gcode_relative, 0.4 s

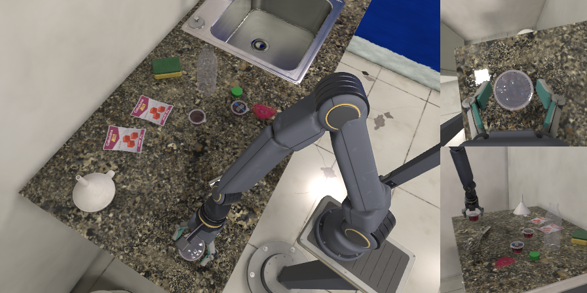R 390 254 30, 2 53 -85, 100 -4 0, 84. Camera 318 311 821, 22 -38 -90, -79 -61 7

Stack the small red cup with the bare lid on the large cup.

G91 G1 X0.4 Y-1.4 Z17.0
